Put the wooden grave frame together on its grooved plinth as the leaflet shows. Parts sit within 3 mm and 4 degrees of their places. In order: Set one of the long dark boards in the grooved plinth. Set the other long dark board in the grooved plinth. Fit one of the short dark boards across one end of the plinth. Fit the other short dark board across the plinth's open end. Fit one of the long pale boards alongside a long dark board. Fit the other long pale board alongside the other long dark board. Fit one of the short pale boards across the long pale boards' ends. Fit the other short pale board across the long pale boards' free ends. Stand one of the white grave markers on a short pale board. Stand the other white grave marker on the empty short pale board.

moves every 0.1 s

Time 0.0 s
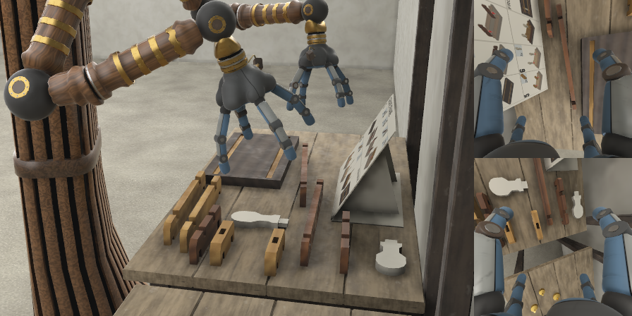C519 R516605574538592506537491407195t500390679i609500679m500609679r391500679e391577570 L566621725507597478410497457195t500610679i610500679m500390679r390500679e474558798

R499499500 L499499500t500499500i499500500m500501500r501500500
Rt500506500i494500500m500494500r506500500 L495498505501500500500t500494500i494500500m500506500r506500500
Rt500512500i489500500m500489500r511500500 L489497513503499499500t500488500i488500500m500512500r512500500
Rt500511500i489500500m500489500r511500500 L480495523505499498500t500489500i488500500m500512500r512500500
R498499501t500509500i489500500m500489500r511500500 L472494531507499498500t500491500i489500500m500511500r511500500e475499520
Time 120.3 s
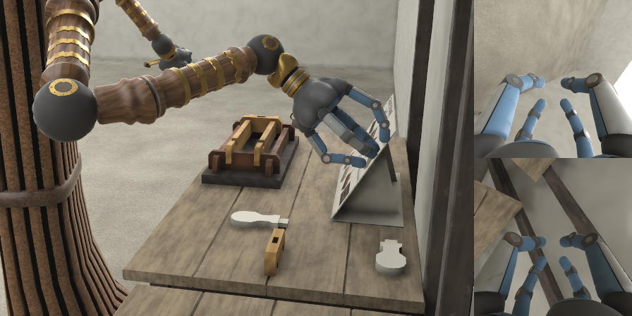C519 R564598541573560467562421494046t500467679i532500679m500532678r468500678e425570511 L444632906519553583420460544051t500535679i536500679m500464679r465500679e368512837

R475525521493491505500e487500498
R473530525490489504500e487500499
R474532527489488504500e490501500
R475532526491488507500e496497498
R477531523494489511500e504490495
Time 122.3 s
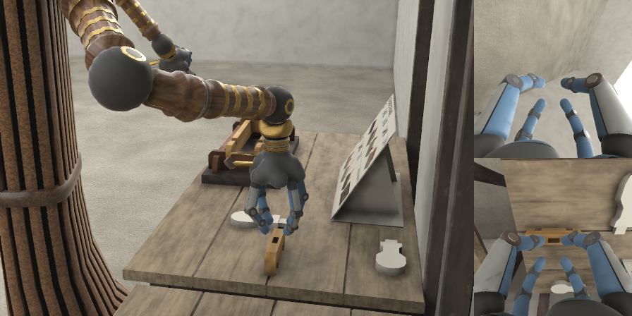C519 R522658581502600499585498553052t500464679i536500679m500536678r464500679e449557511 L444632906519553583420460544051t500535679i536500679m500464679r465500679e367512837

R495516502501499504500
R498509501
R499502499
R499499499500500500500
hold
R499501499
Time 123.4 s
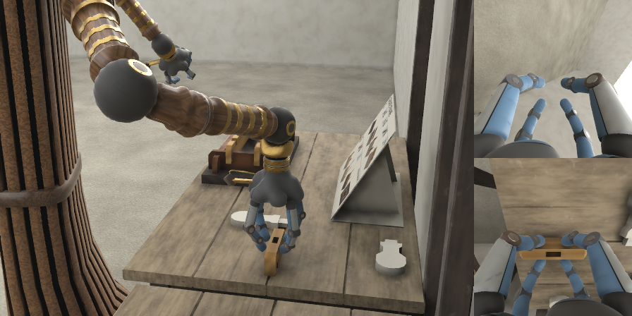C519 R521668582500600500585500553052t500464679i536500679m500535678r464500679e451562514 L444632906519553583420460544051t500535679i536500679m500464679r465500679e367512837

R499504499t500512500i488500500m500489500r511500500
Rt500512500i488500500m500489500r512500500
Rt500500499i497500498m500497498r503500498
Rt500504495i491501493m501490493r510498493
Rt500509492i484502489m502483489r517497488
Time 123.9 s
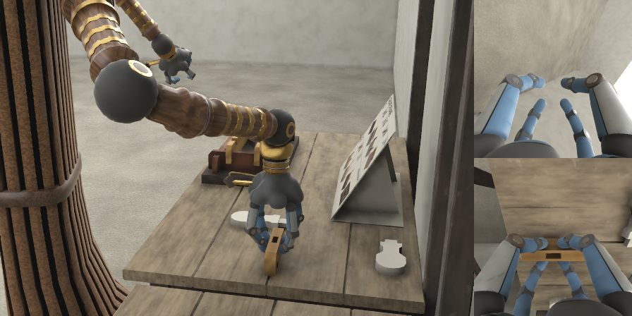C519 R521669582500600500585500553037t500471678i527498678m498528677r472502678e451563514 L444632906519553583420460544051t500535679i536500679m500464679r465500679e367512837

R499498500t500511494i484503491
R499490502500499500500i486504493m503487493r514496493
R499481507500498500500i487505493m504488494r513494494
R497475520500494500500i487506493r512493494
R495473533500490500500m505489494r513492494
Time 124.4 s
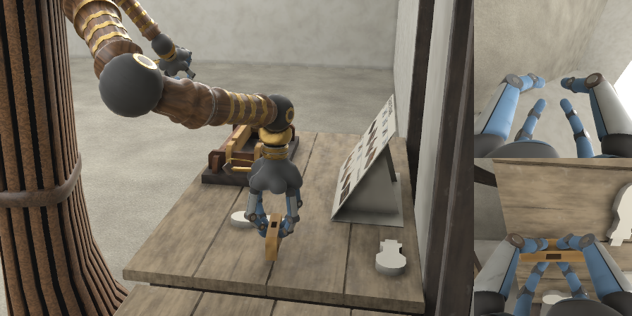C519 R521662586500600500582500557034t500473677i526497676m497526676r474503676e453560514 L444632906519553583420460544051t500535679i536500679m500464679r465500679e367512837

R494474542500488500500e529491511
R494476546500487500500i487507494m506489495r513491494e534492515
R494477547500485501500e536494518
R493479548501484501500e536497522
R493481549501484500500t500510495m507488495r513490494e537497525
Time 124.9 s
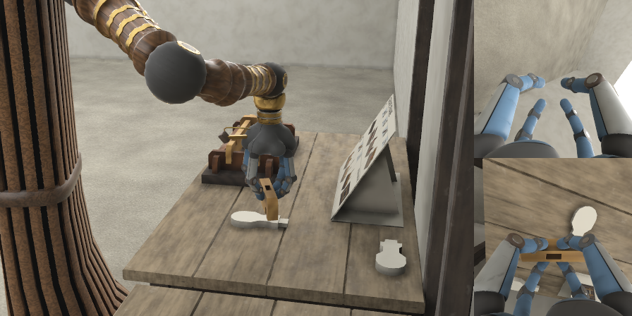C519 R518648615500600500562500579034t500473677i526498677m497526676r473503676e471556522 L444632906519553583420460544051t500535679i536500679m500464679r465500679e367512837

R492483549500484500500e539497529
R492485550500483500500i487508493m508488494r513489493e538498531
R493486550501483500500e537498535
R493487550501483500500i487509493m509488494r513488493e536498538
R493487550501484500500e535498542
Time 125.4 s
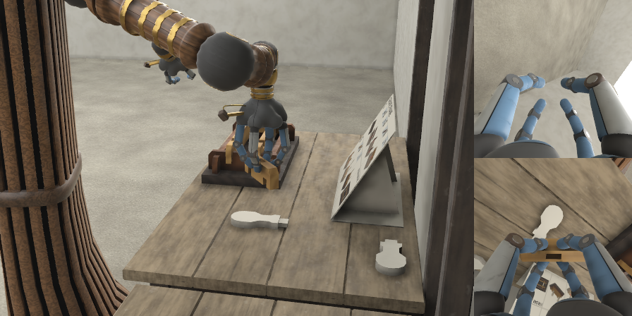C519 R515640643500600500533500594034t500472677i526498677m497526676r474502676e493555540 L444632906519553583420460544051t500535679i536500679m500464679r465500679e367512837

R493488550500484500500e534497544
R493488550500484500500e531498547
R493489550501485500500e527499548
R493489550501485500500i487510493m510489494r513487493e525497549
R493490550501485500500e523496551
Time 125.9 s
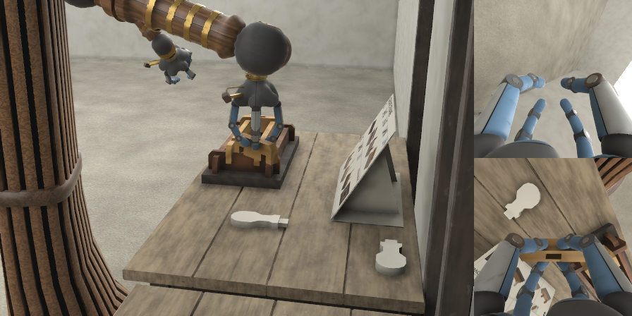C519 R513635669500600499506501600034t500472677i526498677m498526676r474502676e511553566 L444632906519553583420460544051t500535679i536500679m500464679r465500679e367512837

R493490551501486500500e520495552
R493491551501486500500t499511494i487511493m511489494
R494493551501485499500
R494495551501485500500
R493497551501484500500t499510495m512488494e507496554
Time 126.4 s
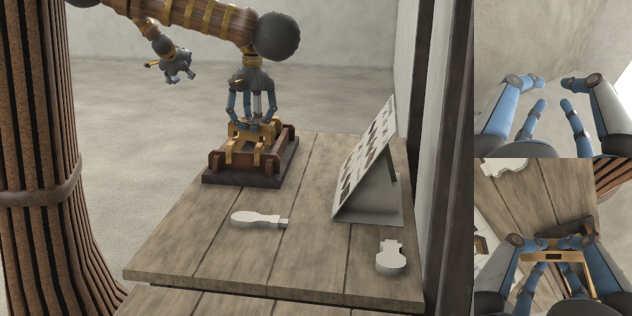C519 R511631702499600499475501597034t500473677i526498677m498526676r473502676e520551596 L444632906519553583420460544051t500535679i536500679m500464679r465500679e367511837

R494501551501483499500e504495554
R494503550501484499500e501496553
R495505546501485500500e498499547
R496507539501487500500e496501539
R498510524501492499500t499511495i486512493m513488494
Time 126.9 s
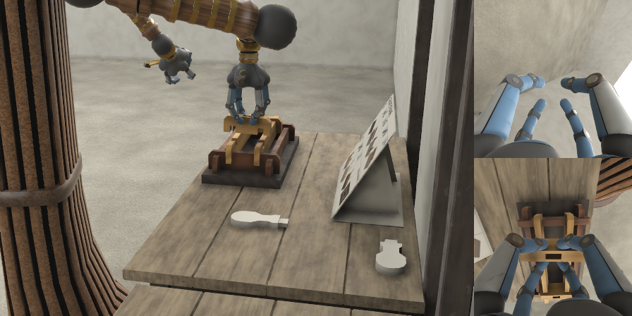C519 R509634727499600499449500586034t500473677i526498677m498526676r474502676e521550623 L444632907519553583420460544051t500535679i536500679m500464679r465500679e367511837

R499512509501496499500
R500507500
hold
R499499498
hold
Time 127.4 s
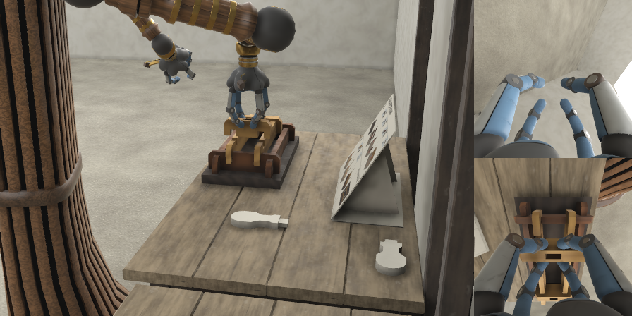C519 R509637728500600500447500585034t500473677i526498677m498526676r474502676e520551626 L444632906519553583420460544051t500535679i536500679m500464679r465500679e367511837

hold
R499500499
R498502498500501499500
R498503497500501498500
R498504498
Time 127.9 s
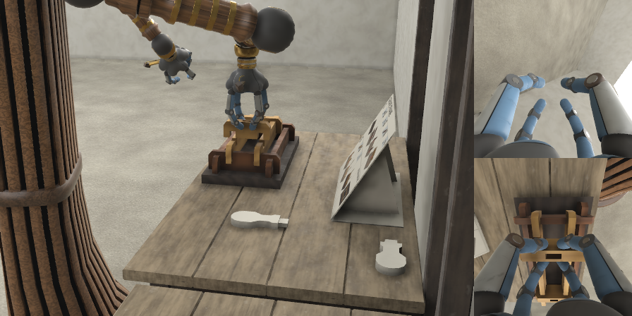C519 R509639728501600499448501585034t500473677i526498677m498526676r474502676e520552626 L444632906519553583420460544051t500535679i536500679m500464679r465500679e367511837

R499504499
R500504499
R500504499t499511494
R499504499
R498504499
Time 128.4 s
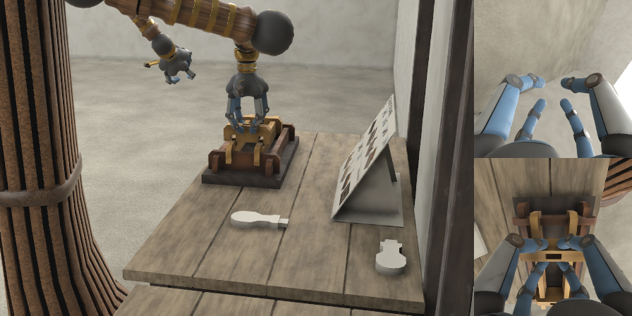C519 R509642728502600499448501585034t500473677i526498677m498526676r474502676e519553626 L444632906519553583420460544051t500535679i536500679m500464679r465500679e367511837

R499504499
R499505499
R499505498
R499504498
R499504499
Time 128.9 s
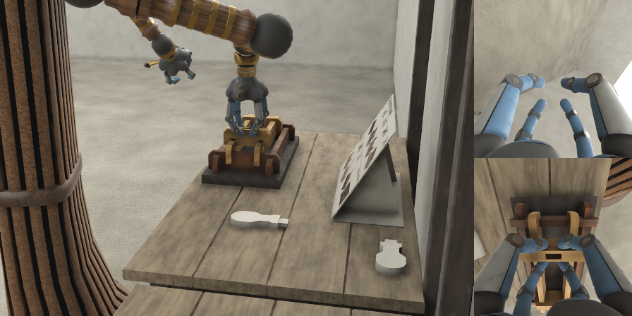C519 R509645728501600499448501585034t500473677i526498677m498526676r474502676e519555626 L444632906519553583420460544051t500535679i536500679m500464679r465500679e367511837

R499505499
R499505499
R499504499
R499504499
R499506498
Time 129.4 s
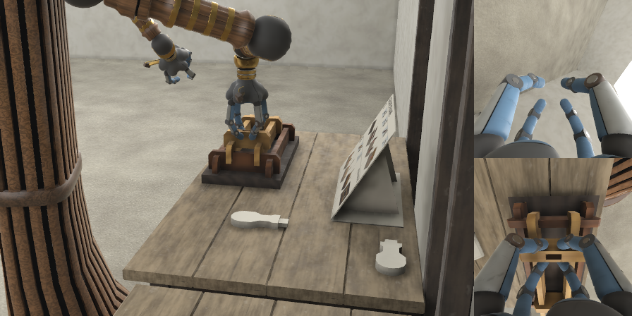C519 R509647728502600499448501585034t500473676i526499677m498527677r474503676e518557627 L443632906519553583420460544051t500535679i536500679m500464679r465500679e367511837

R499499499
hold
hold
Rt499510494m513487492
Rt499510494
Rt499510495
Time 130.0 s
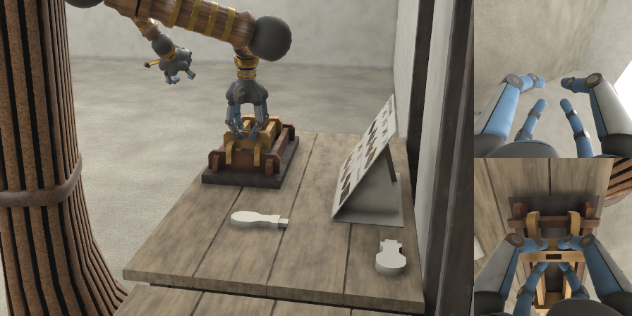C519 R509647728502600499448501585034t500473676i526499677m498527676r474502676e518557626 L444632906519553583420460544051t500535679i536500679m500464679r465500679e367511837

R499498499t499511495i487512493
R499497498t499511495
R499496498501500501500t499511494
R500497499t499511494
R500498499501500501500t499511494
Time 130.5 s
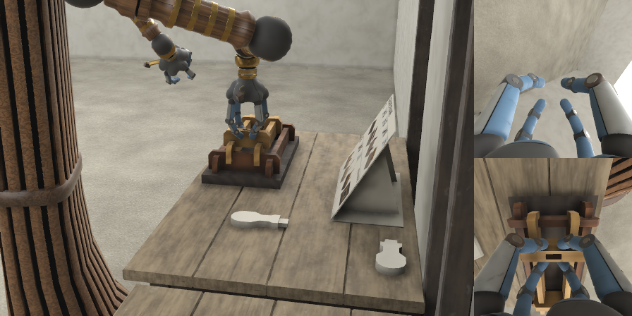C519 R509646728500600500448500585034t500473676i526499677m498527676r474503676e518557626 L444632906519553583420460544051t500535679i536500679m500464679r465500679e367511837

R500501499t499510495
R499503499t499510495
R499504499t499510495
R499504499t499510494
R499504499t499510494
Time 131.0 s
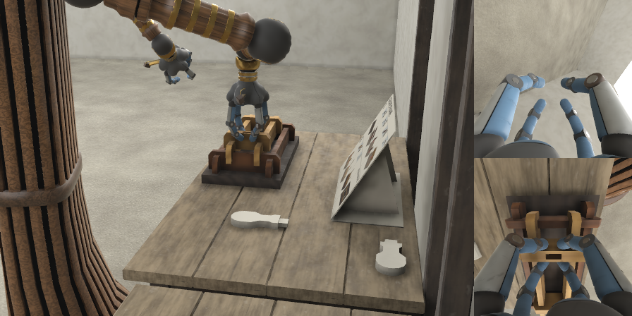C519 R509648728500600501448499585034t500473676i526499677m498527676r474502676e518558625 L444632906519553583420460544051t500535679i536500679m500464679r465500679e367511837

R499503499t499511494
R499504498t499511494
R499504498t499511495
R499504499t498510495
R499504499t498511495i486512492
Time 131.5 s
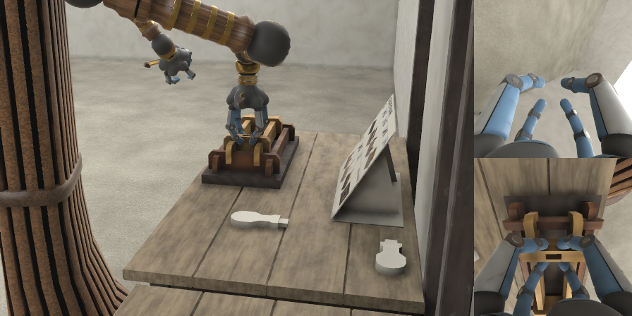C519 R509651728500600501448499585034t500473676i526499677m498527676r474502676e517560625 L444632906519553583420460544051t500535679i536500679m500464679r465500679e367511837

R499503499t498511494
R499503499t498511494
Rt498511494
R499499499t498510495
Rt498510495
Rt498510495
Rt498510495
Rt498510495
Rt498510495
Rt498509496i487506494m507487494r512493494
Rt499504498i494504498m504494498r505496498
R499498499t500499500i500501500m500501500r500499500
Ri501501500r499499500
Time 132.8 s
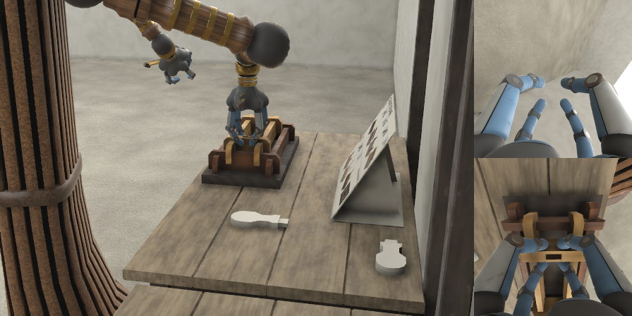C519 R509652728500600501448499585036t500472677i527498677m497528677r472504677e517560626 L444632906519553583420460544051t500535679i536500679m500464679r465500679e367511837

Rt500498500i502501500m501502500r499499500
Rt500498500i502501500m501502500r498499500
hold
Ri501501499m501501499
Rr499499499
Rm501500500r500499500
R500499498
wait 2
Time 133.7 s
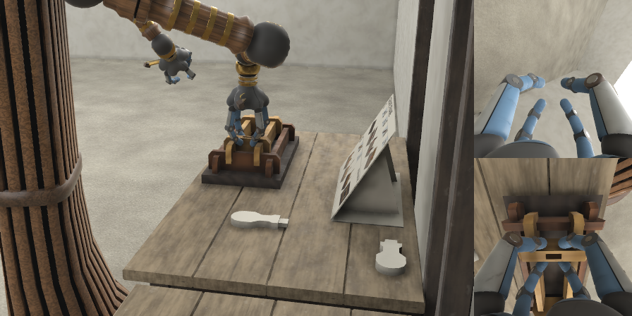C519 R509652728500600501448499585041t500470677i530499676m498531677r470503677e517560625 L444632906519553583420460544051t500535679i536500679m500464679r465500679e367511837

R499489498
R498478496502502499500t500492501i509500502m501508501r491499501
R498470492505506497500t500485501i516501502m501518501r482498501
R497467487508510494500t500479502i521501502m501523502r476498501
R497471482510512494500t500482501i519501501m501519501r481498501e505494466
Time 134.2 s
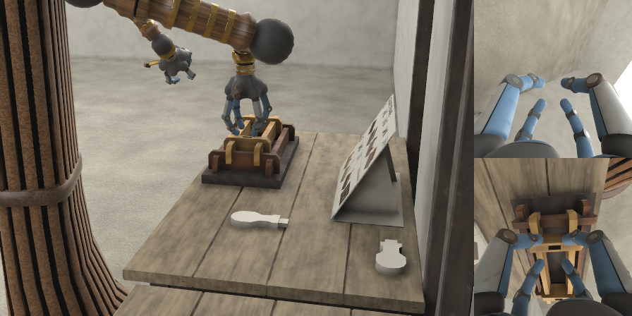C519 R509640726506600508455496589070t500456678i543499678m499545678r455501678e519557617 L444632906519553583420460544051t500535679i536500679m500464679r465500679e367511837

R497479478511512494500t500489501r489499501
R498484475511513494500
R498487473512513494500i503500500
R498489471512512494500
R497491470511512495500
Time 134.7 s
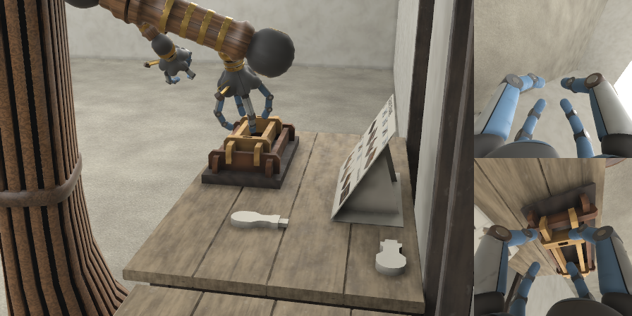C519 R508631713522594526476479595091t500445679i555500679m500556679r445500679e516561593 L444632906519553583420460544051t500535679i536500679m500464679r465500679e367511837

R498491470511513495500e486514459
R498492469511513495500e483515460
R498494467510514495500e480517460
R498496466509515497500
R498499464508516499500
